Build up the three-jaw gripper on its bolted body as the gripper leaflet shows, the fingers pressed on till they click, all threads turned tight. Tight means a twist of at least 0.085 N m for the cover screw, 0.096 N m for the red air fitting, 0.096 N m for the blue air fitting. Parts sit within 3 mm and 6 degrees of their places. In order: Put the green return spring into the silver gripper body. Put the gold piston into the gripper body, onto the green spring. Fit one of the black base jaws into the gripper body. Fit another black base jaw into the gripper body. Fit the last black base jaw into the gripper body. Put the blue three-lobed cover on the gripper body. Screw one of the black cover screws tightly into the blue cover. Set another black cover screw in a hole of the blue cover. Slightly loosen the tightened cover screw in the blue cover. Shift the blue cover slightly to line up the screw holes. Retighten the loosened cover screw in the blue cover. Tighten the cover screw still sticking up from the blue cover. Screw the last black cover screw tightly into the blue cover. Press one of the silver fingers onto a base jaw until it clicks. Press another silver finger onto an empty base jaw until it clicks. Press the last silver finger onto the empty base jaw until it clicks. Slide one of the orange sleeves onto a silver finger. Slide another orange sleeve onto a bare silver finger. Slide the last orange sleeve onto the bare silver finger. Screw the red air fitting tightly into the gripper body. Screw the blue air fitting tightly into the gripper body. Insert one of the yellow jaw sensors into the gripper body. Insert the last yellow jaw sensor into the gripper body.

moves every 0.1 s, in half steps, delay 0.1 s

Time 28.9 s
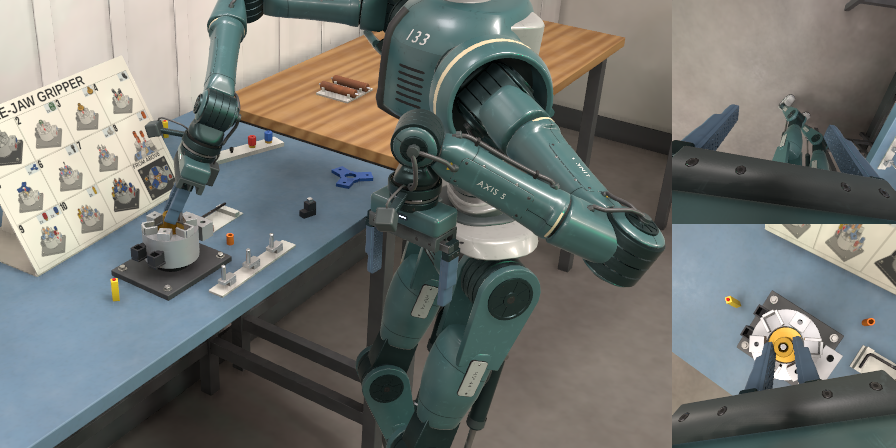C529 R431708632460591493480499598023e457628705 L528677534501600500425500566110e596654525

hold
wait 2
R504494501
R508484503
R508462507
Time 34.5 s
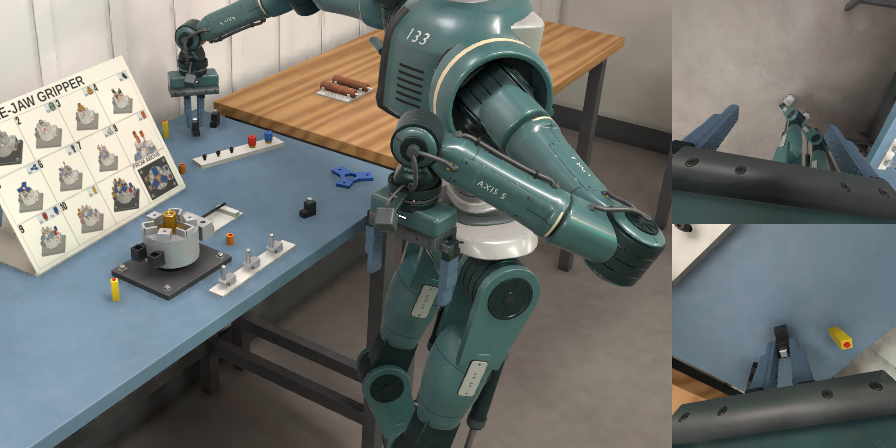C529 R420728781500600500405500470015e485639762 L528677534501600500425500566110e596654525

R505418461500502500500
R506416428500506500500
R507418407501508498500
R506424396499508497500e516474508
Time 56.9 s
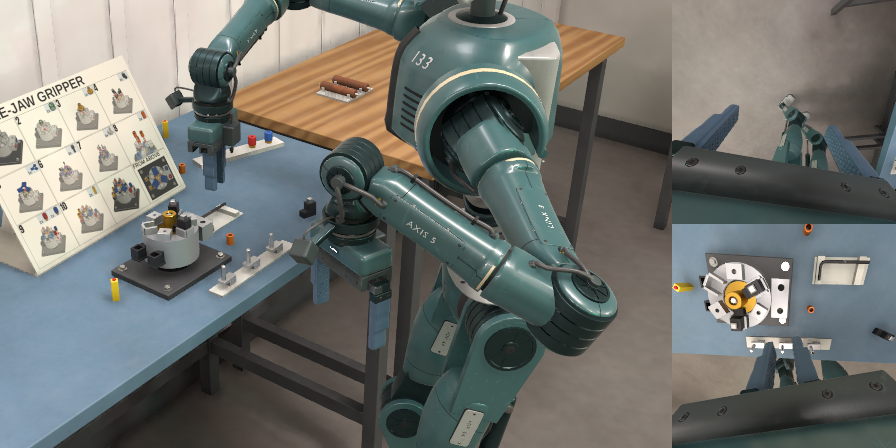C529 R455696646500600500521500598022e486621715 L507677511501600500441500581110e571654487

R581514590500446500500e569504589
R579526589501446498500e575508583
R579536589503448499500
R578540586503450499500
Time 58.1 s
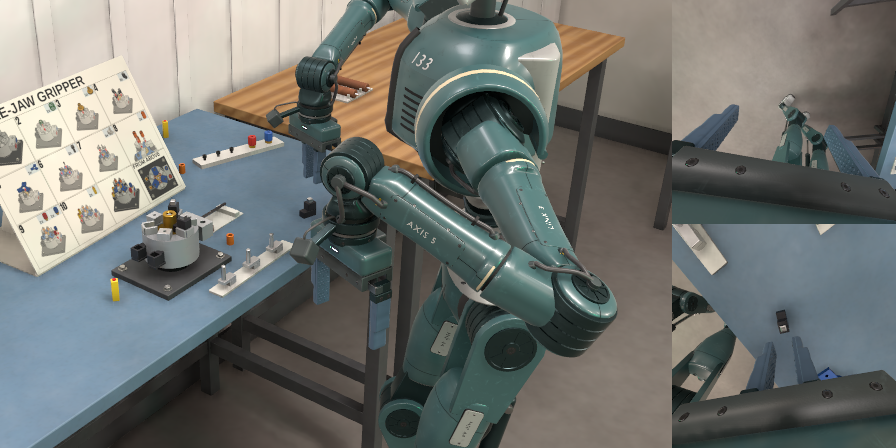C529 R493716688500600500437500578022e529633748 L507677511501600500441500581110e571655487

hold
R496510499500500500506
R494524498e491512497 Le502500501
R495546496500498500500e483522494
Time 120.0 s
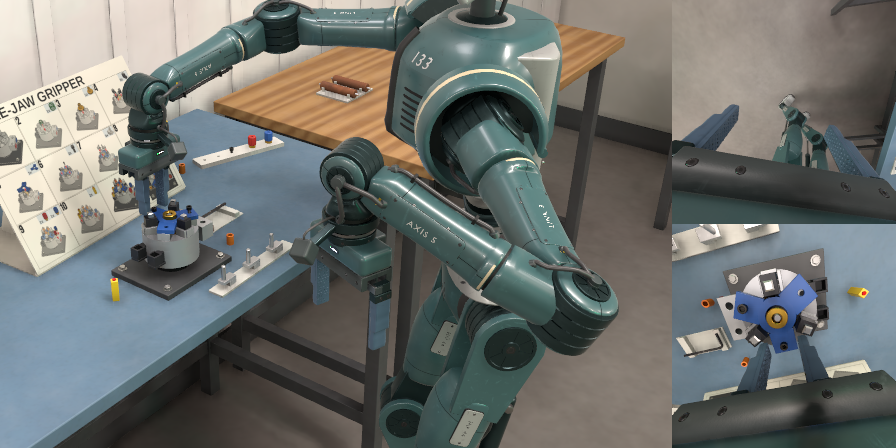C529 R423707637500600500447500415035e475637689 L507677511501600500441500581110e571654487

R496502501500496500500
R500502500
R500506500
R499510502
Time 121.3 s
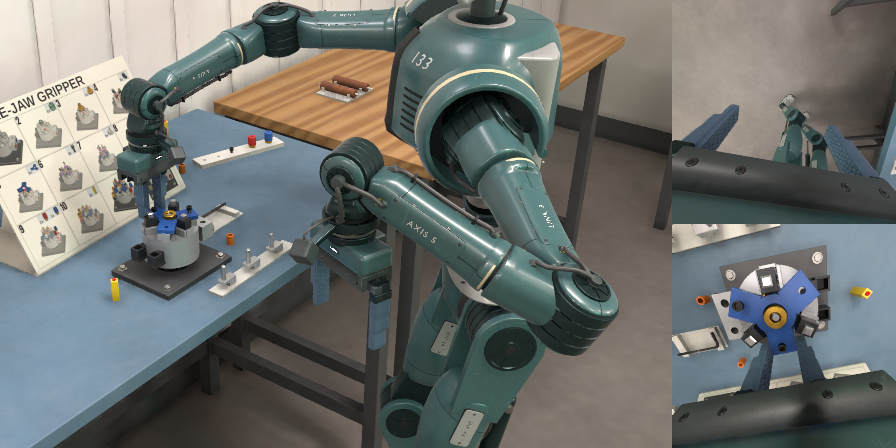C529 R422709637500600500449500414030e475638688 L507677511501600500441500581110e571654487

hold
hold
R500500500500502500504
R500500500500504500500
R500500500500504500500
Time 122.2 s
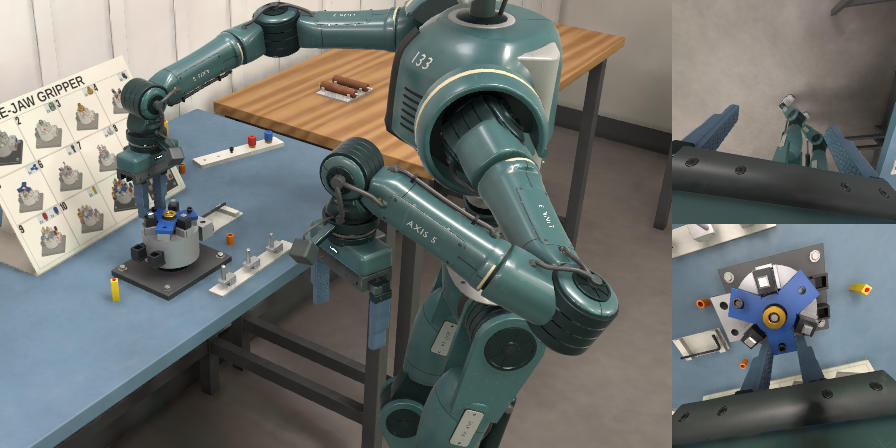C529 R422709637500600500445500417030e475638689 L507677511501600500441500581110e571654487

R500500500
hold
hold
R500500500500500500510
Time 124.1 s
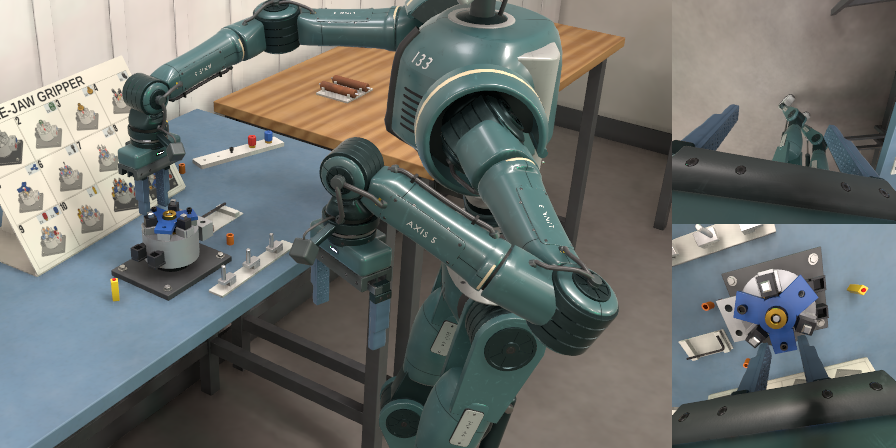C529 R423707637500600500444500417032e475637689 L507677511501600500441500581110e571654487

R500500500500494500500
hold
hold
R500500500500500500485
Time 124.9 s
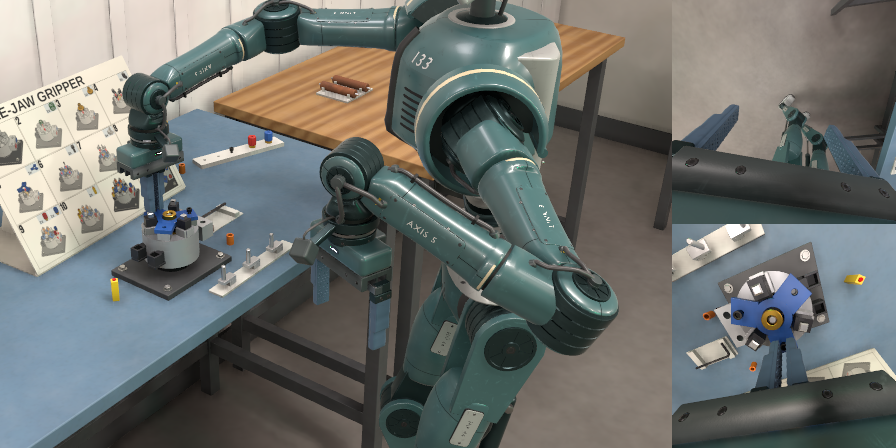C529 R423707637500600500420500440007e475637689 L507677511501600500441500581110e571654487

R500500500500616500500
R500500500500618500500e499490497
R500500500500618500500
R500500500500618500500
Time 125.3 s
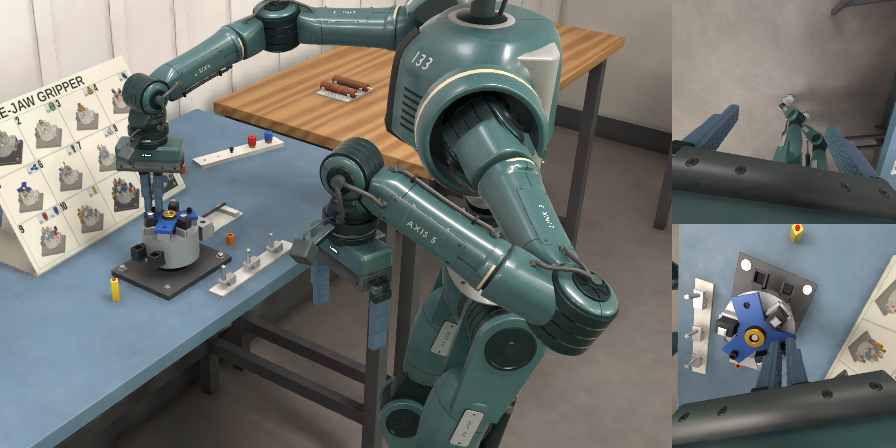C529 R423707637500600500401500512007e475636689 L507677511501600500441500581110e571654487

R500500500502618501500
R500500500502618501500
R500500500500618500500
R500500500499616502500
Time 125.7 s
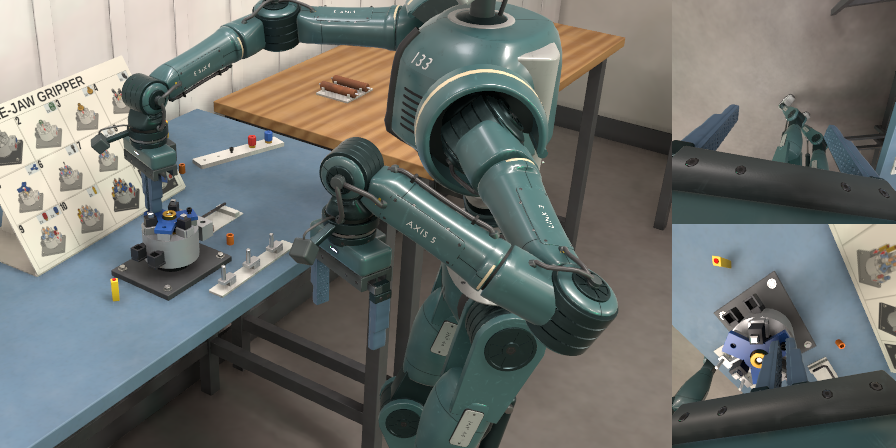C529 R423707637501600501456500590007e475635689 L507677511501600500441500581110e571654487

R500500500499618502500
R500500500500618500500
R500500500500612500500
R500500500500480500500
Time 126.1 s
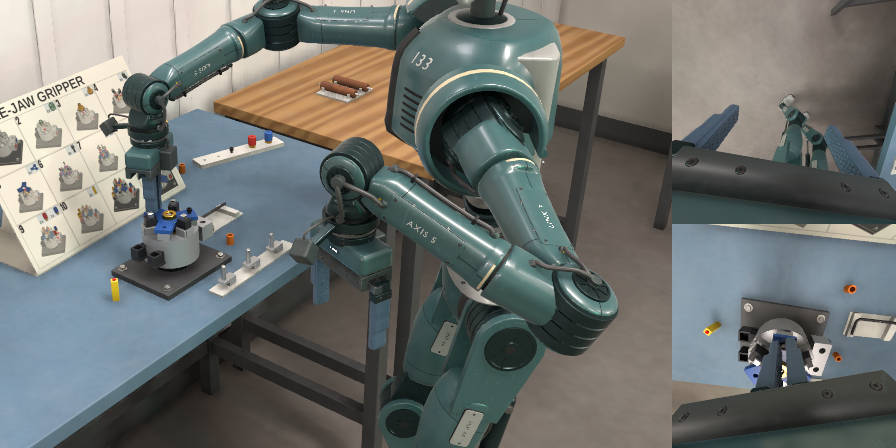C529 R423707637500600500531499595007e475635689 L507677511501600500441500581110e571654487

hold
hold
hold
hold
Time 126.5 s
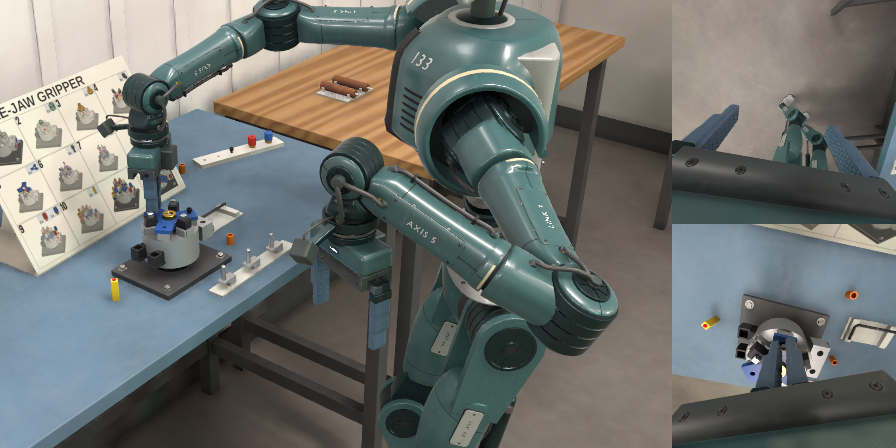C529 R423707637500600500512500599007e475635689 L507677511501600500441500581110e571654487

R500500500500516500500
R500500500500532500500
R500500500500524500500
R500500500500510500500
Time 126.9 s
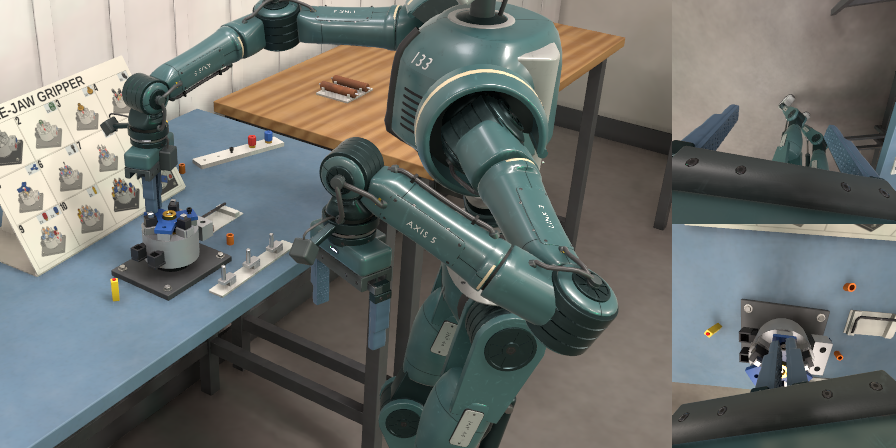C529 R423707637500600500525500597007e475635689 L507677511501600500441500581110e571654487

hold
hold
R500500500500502500510
R500500500500502500507
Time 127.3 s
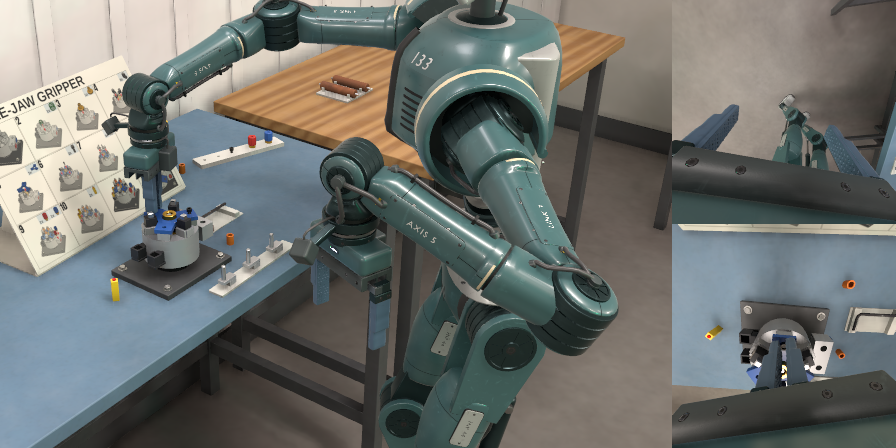C529 R423707637500600500527500596008e475635689 L507677511501600500441500581110e571654487

R500500500500500500500
hold
R500494500
R500486500
R503468499500494500500
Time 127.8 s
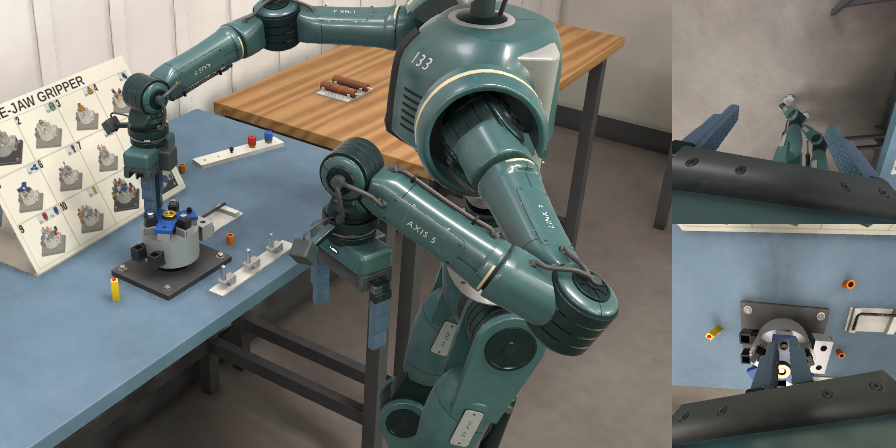C529 R423707637500600500527500596014e475635689 L507677511501600500441500581110e571654487

R504448499500482500500
R511438499500460500500
R520444498500436500500
R524460498500420500500
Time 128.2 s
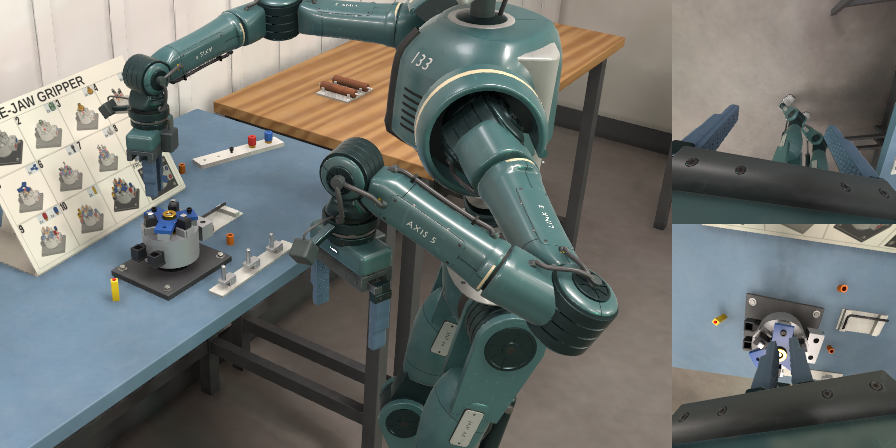C529 R425695637500600500505500600014e476629692 L507677511501600500441500581110e571654487

R524478498500414500500
R524492498500412500500
R524498498500412500500
R524500498500412500500
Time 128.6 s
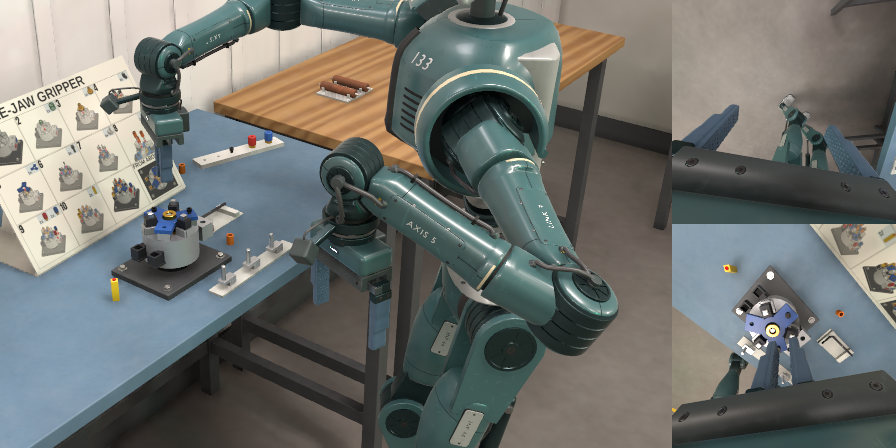C529 R430691636500600500444500583014e477628696 L507677511501600500441500581110e571654487

R526502498500412500500
R527508497501412498500e502498507
R524514498501412498500
R522528497500422500500
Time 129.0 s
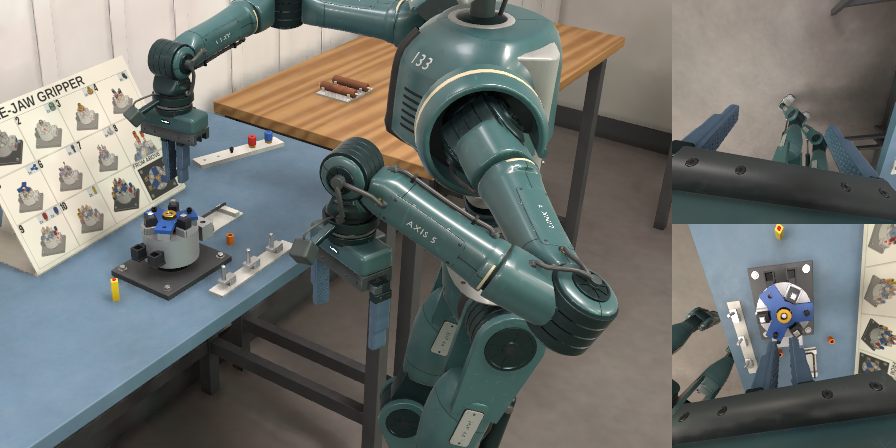C529 R435692636500600500408500538014e477628698 L507677511501600500441500581110e571654487

R517550500500438500500
R511552499500460500500
R504538499500482500500
R503520499
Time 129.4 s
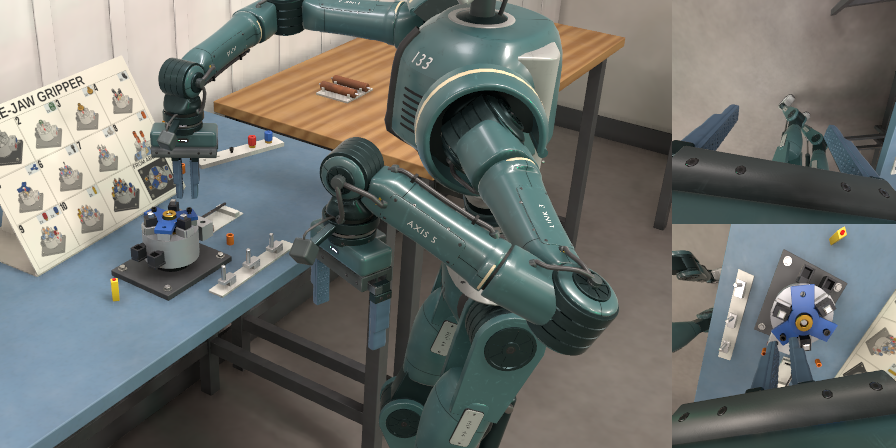C529 R439700635500600500400500492014e478632699 L507677511501600500441500581110e572654487

R500508500
hold
hold
hold
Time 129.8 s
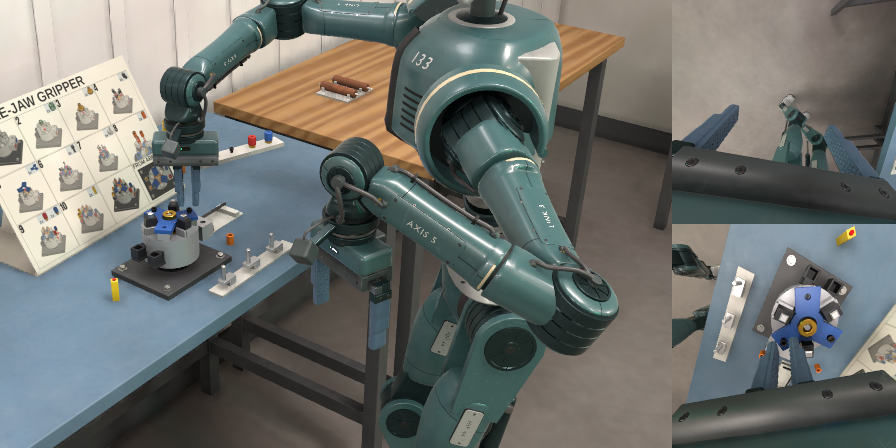C529 R439703635500600500401500490014e478633699 L507677511501600500441500581110e572654487

R500504500
R502508501
R502514501
R499516502
R500516500
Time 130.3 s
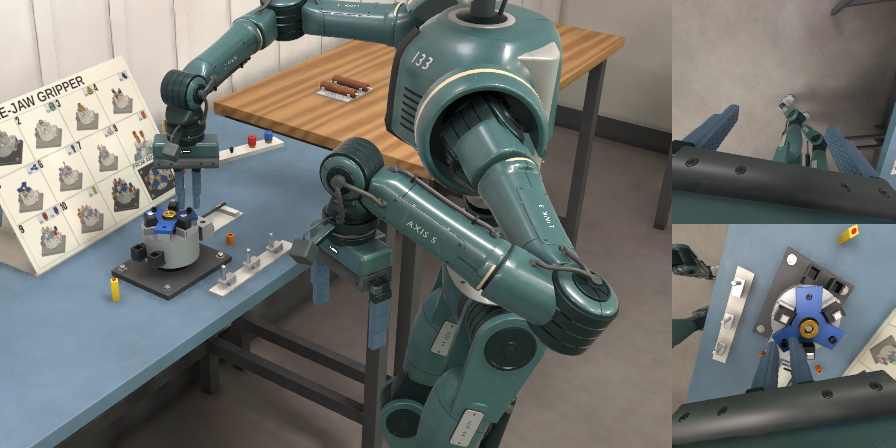C529 R439705635500600500400500490014e478634699 L507677511501600500441500581110e572654487

R500510500
R500506500
hold
R500500500
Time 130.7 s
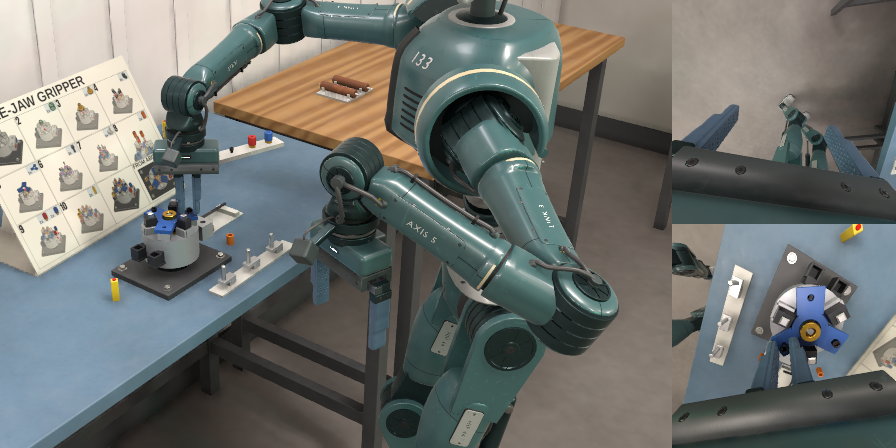C529 R439707636500600500400500490014e478635699 L507677511501600500441500581110e572654487

hold
R500500500500500500493
R500500500
hold
hold
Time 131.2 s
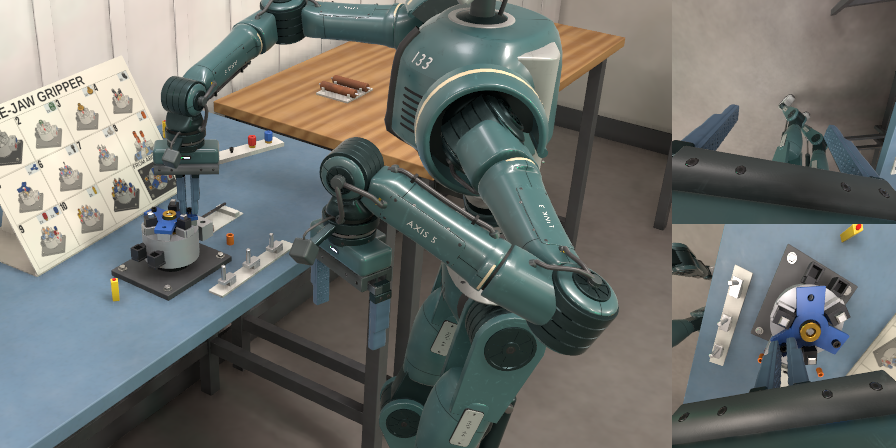C529 R439707636500600500400500490009e478635699 L507677511501600500441500581110e572654487

R500500500500546500500
R500500500500594500500
R500500500500610500500
R500500500500604500500
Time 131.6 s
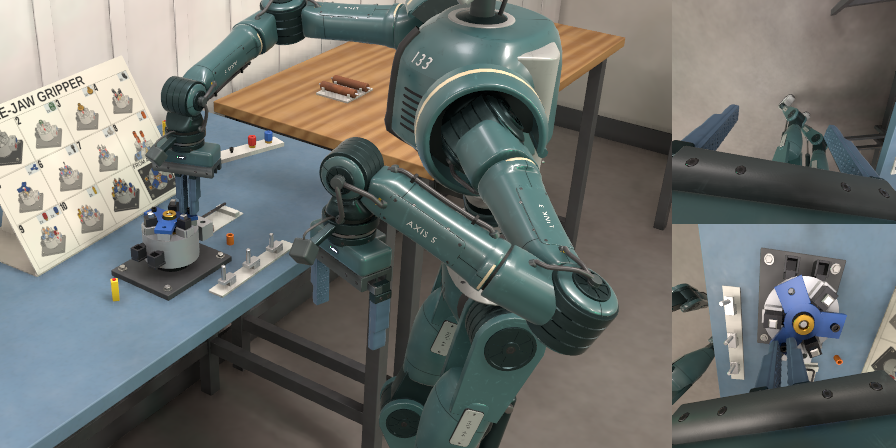C529 R439707636500600500406500534009e478636699 L507677511501600500441500581110e572654487

R500500500500564500500
R500500500500522500500
hold
hold
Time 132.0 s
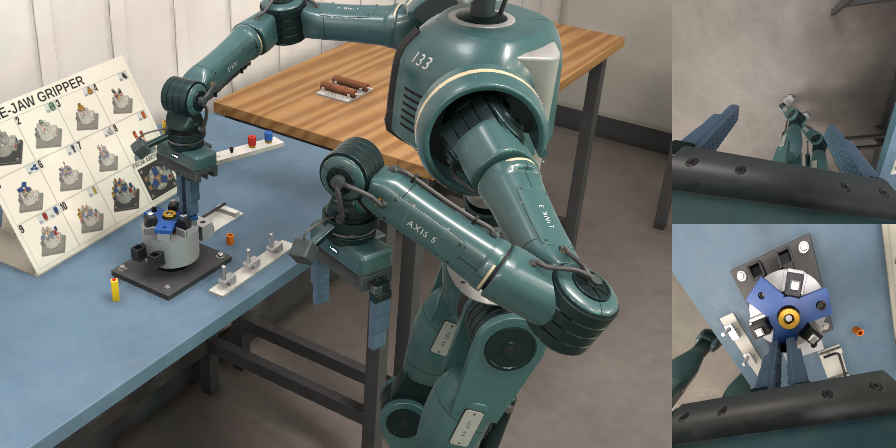C529 R439707636500600500426500568009e478636699 L507677511501600500441500581110e572654487

R499500496500500500505
R498500489
R497500484
R500500487e497494490
R514500503e503492510
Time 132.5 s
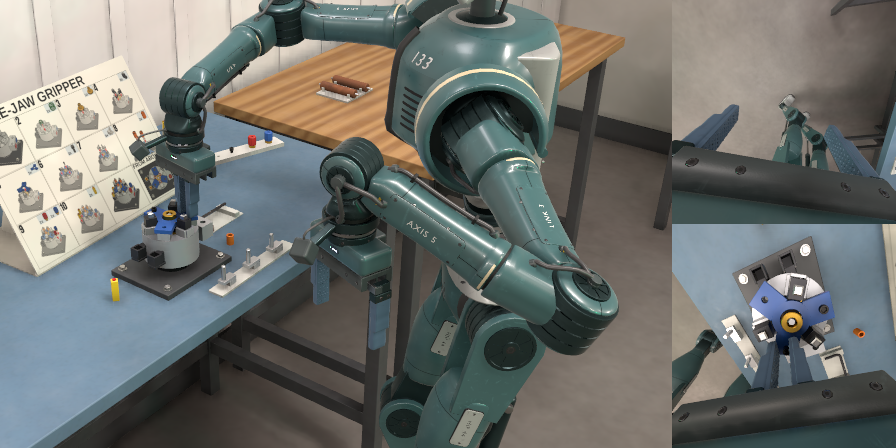C529 R438707634500600501426499568014e477636697 L507677511501600500441500581110e571654487

R526500517499500497496
R516500522499500497500
R497502516
R480500497
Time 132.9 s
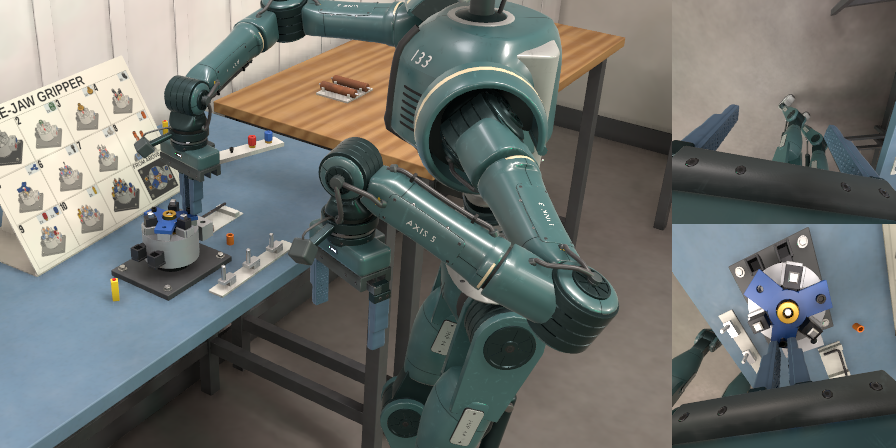C529 R441707637500600500426500568010e478635700 L507677511501600500441500581110e572653487

R472500482
R483500477
R503500484
R522500503
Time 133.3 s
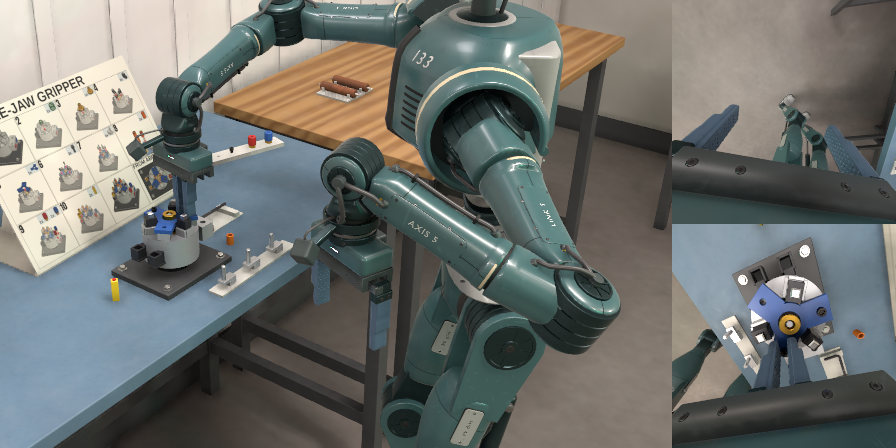C529 R438707634501600500426500568011e477636696 L507677510501600500441500581110e572653487

R531500519
R518500521
R497500514
R480500497
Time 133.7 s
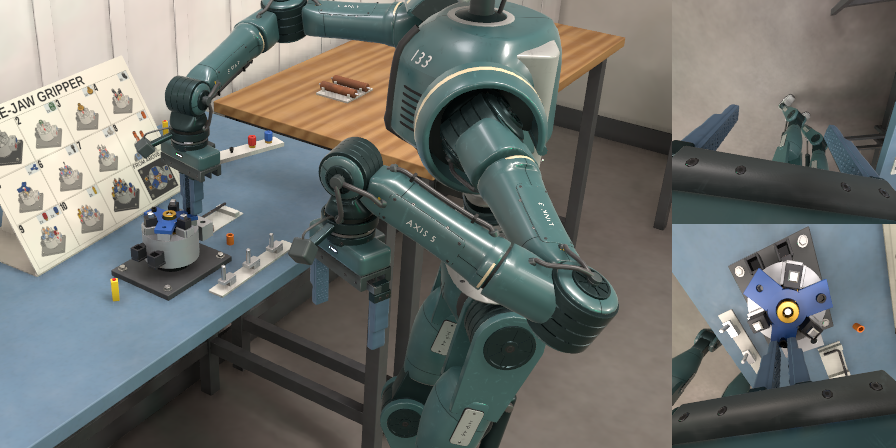C529 R441707637500600500426500568010e478635700 L507677511501600500441500581110e572653487

R470500481
R483500477
R503500484
R522500503
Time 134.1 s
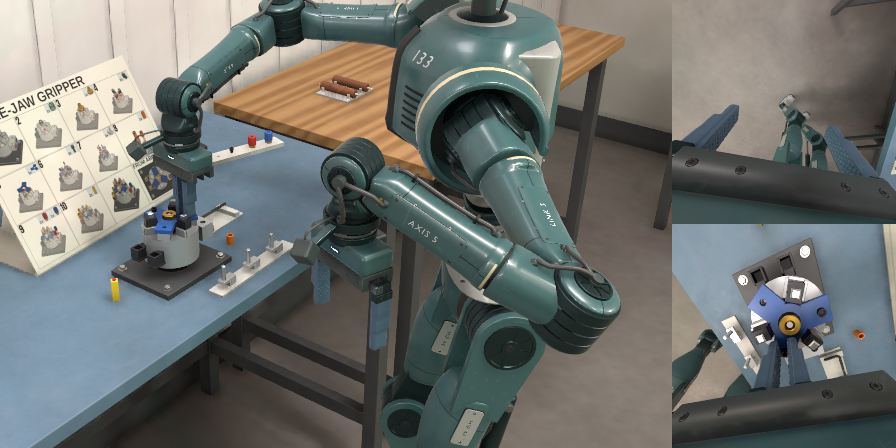C529 R438707634501600500426501568011e477636696 L507677510501600500441500581110e572653487

R530498519
R520498522
R499500515
R480500497
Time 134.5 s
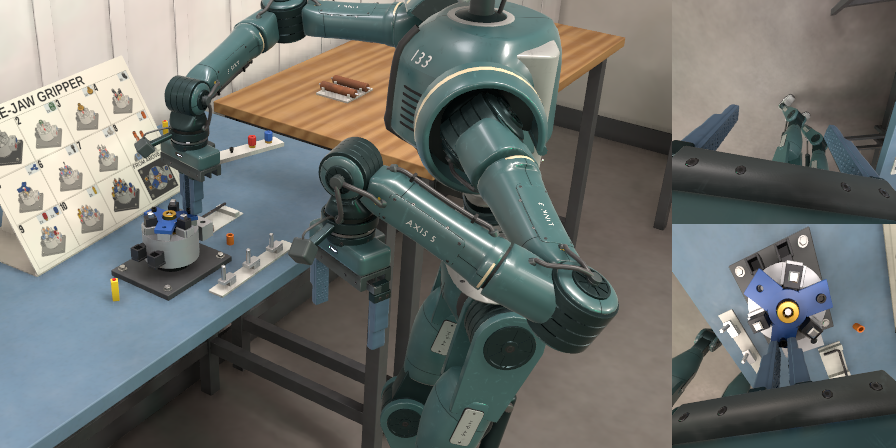C529 R441707637500600500426500568010e478635701 L507677511501600500441500581110e572653487

R470500481
R483500477
R503500484
R522500503
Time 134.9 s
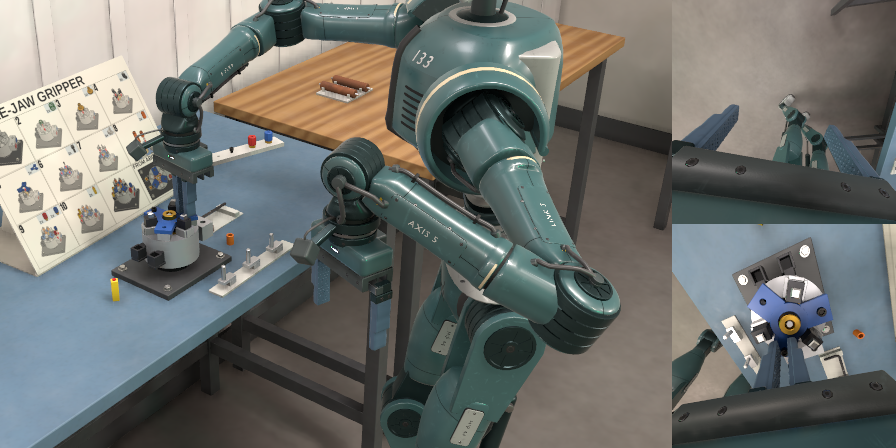C529 R438707634501600500426501568011e477636696 L507677510501600500441500581110e572653487

R530500519
R518500521
R497500514
R480500497
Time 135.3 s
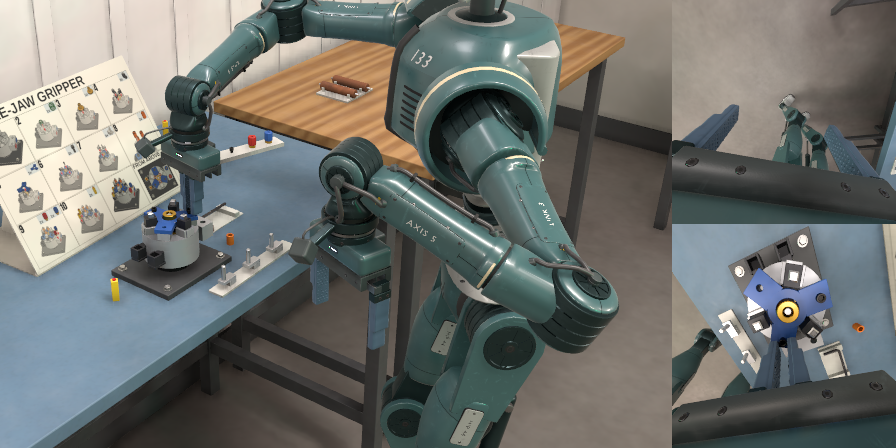C529 R441707637500600500426500568010e478635701 L507677511501600500441500581110e572653487

R471500479
R483500477
R503500484
R520500503
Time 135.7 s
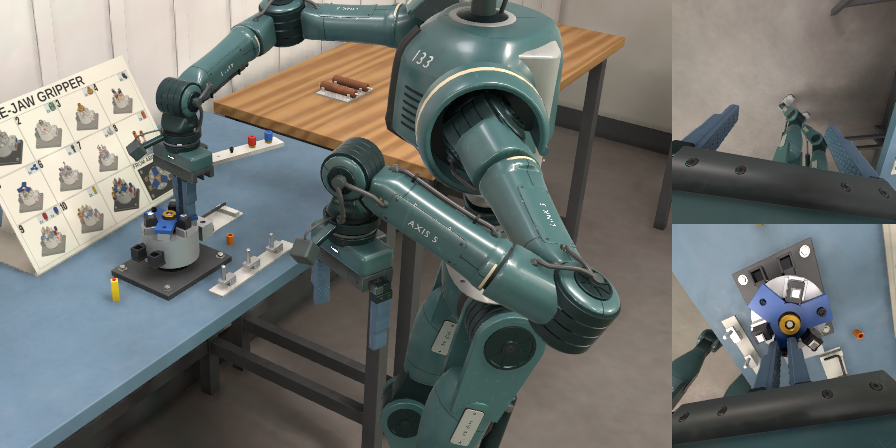C529 R438707634501600500426501568010e477636696 L507677510501600500441500581110e572653487

R530500519
R518500521
R499500515
R480500497
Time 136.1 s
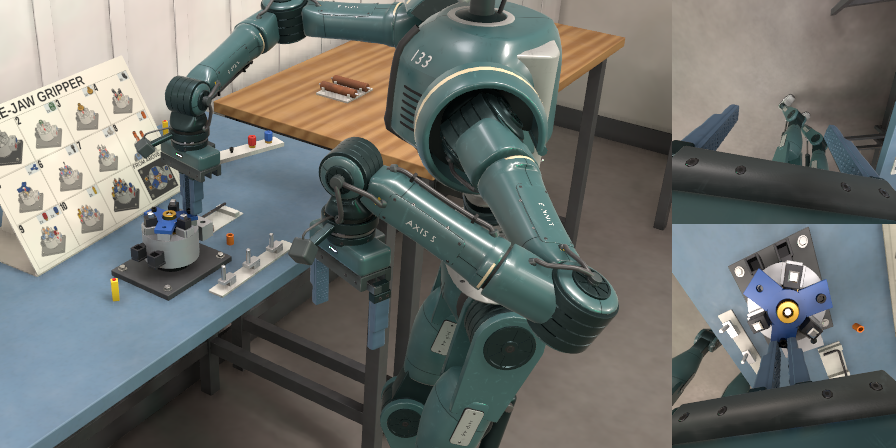C529 R441707637500600500426500568010e478636701 L507677511501600500441500581110e572653487

R470500481
R483500477
R503500484
R522500503e504488514
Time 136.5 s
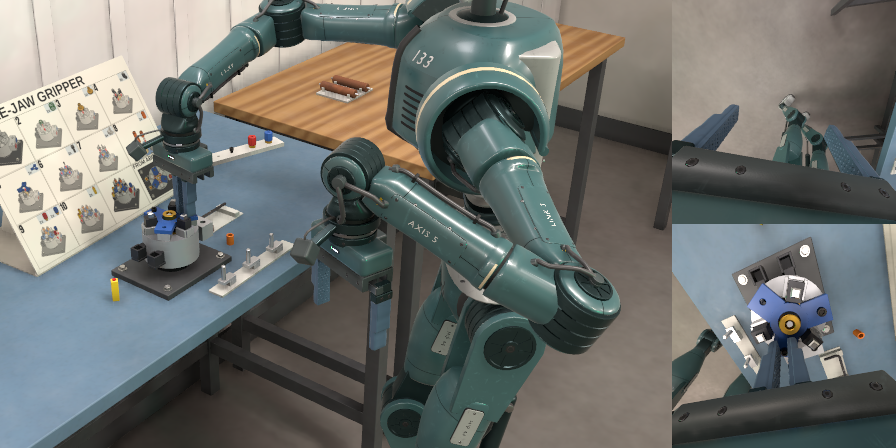C529 R438707634501600500426501568010e477636696 L507677510501600500441500581110e572653487

R530500519
R518500521
R497500514
R480500497
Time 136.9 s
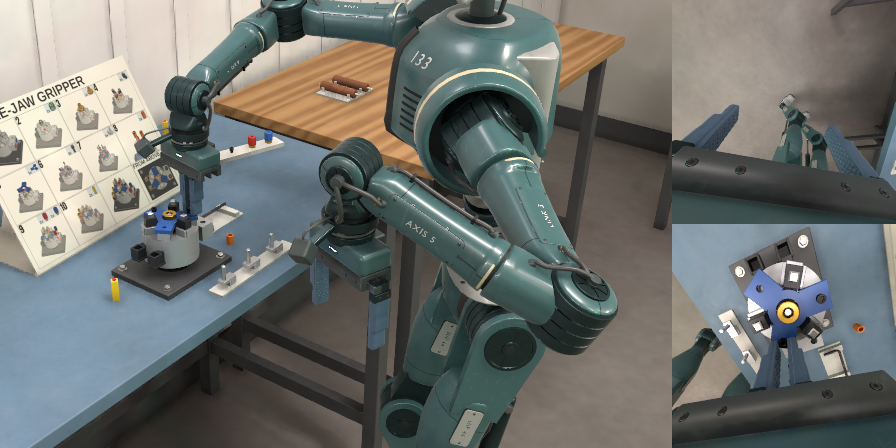C529 R441707637500600500426500568010e478635700 L507677511501600500441500581110e571654487

R470500481
R483500477
R503500484
R522500503
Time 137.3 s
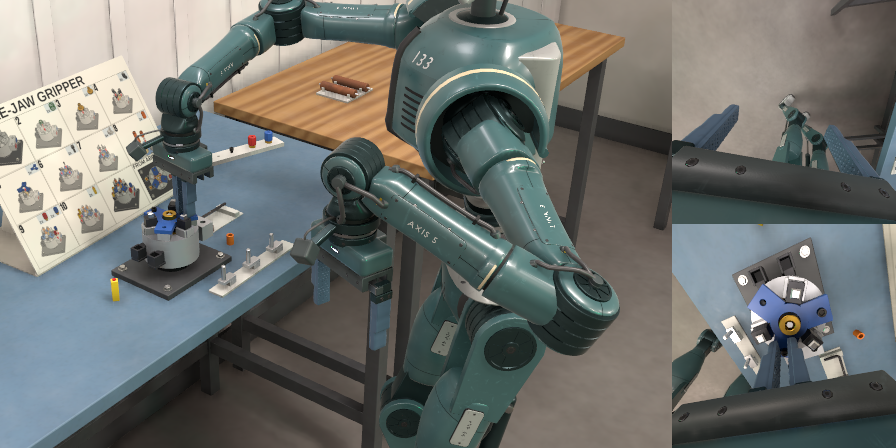C529 R438707634501600500426501568010e477635696 L507677510501600500441500581110e572654487

R531500519
R518500521
R499498516
R480500497
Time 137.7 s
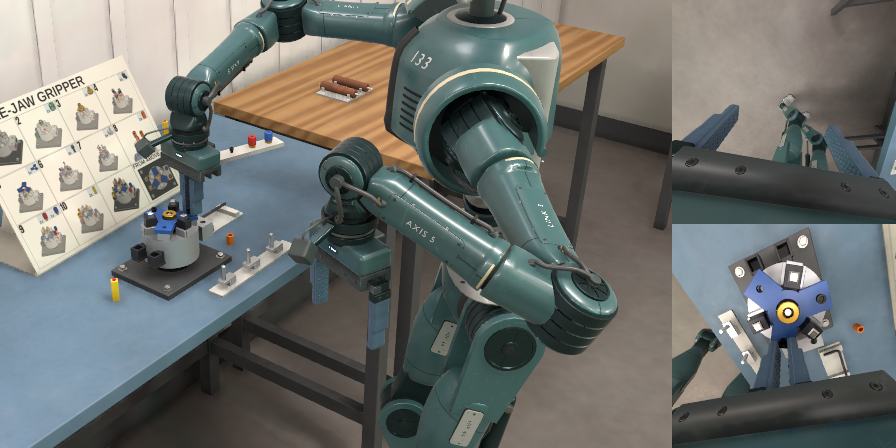C529 R441707637500600500426500568010e478635700 L507677511501600500441500581110e571654487

R470500481
R483500477
R503500484
R522500503
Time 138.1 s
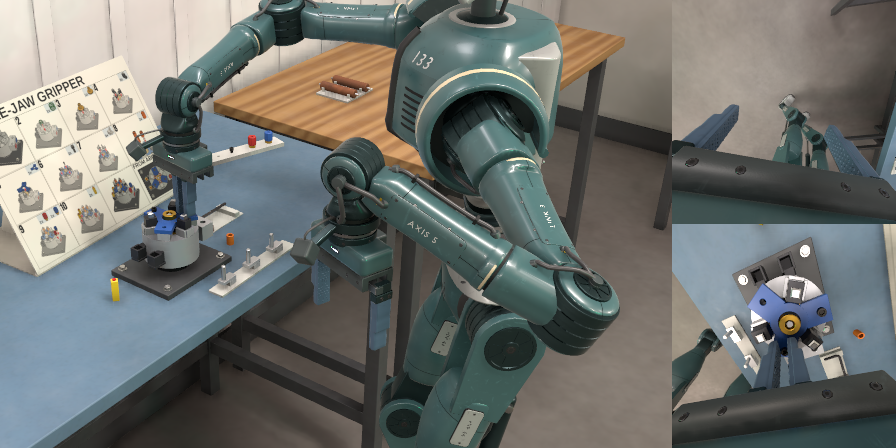C529 R438707634501600500426501568011e477635696 L507677510501600500441500581110e572654487

R530500519
R518500521
R497500514
R480500497
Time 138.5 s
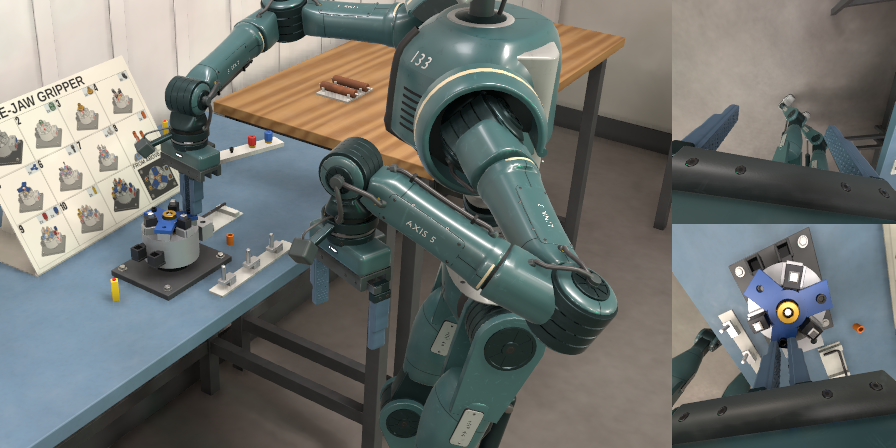C529 R441707637500600500426500568010e478635701 L507677511501600500441500581110e571654487

R472500482
R485498488
R504498501
R508498507501500503500
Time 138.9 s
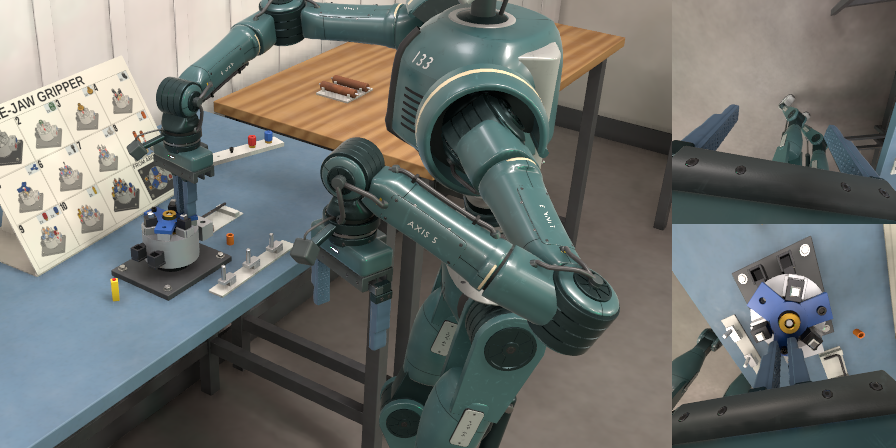C529 R438707635502600500426501567011e477636697 L507677510501600500441500581110e572654487

hold
hold
R501500498
R503500499500500500489
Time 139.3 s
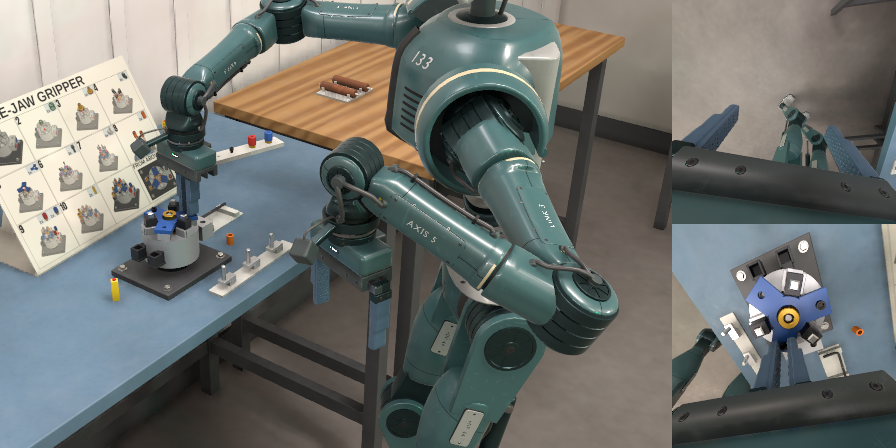C529 R439707636500600501426500568010e477635698 L507677511501600500441500581110e572654487

hold
R500500500500508500500
R501500498500546500500
R501500498500586500500
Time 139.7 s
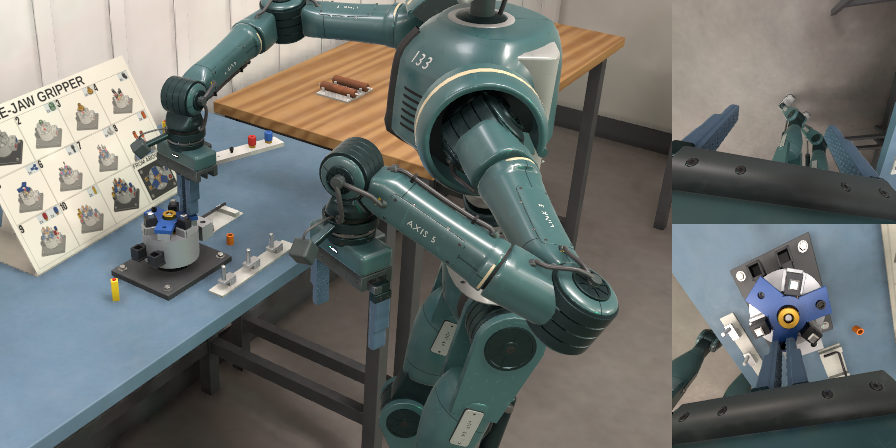C529 R439707636500600501428500569007e477635698 L507677511501600500441500581110e572654487

R501500498500604500500
R501500498500606500500e499496497
R501500498500608500500
R501500498500608500500
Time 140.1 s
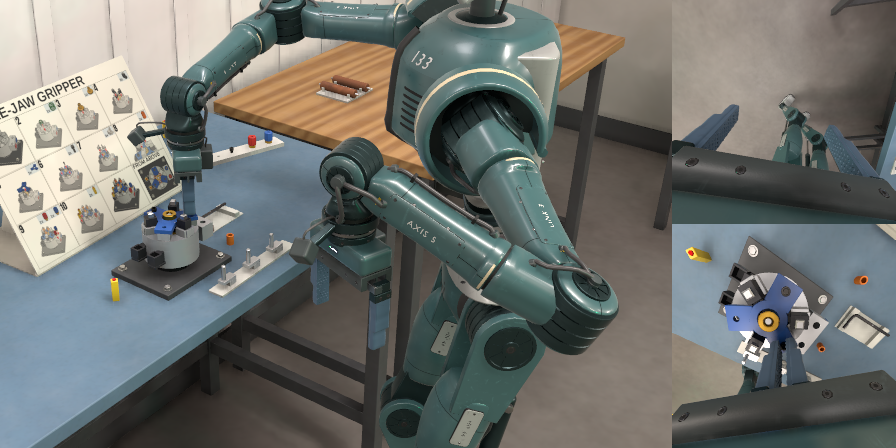C529 R439707636501600501491499600007e477635698 L507677511501600500441500581110e572654487

R500500500500608500500
R500500500500608500500
R500500500500608500500
R501500498500608500500e499494497
